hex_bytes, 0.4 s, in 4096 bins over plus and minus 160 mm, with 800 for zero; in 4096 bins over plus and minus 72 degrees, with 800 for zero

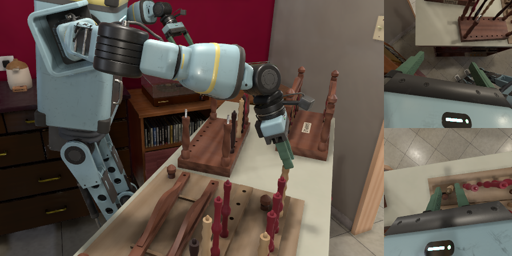R 239 389 668, 40 91 -13, -31 0 -95, 32. L -30 289 1530, 52 76 -38, -59 0 -81, 110. Base. Camera 585, 1 42 91, 100 -2 0

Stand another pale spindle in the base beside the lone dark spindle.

76A802942800800800B4C800800800800800800000800800800
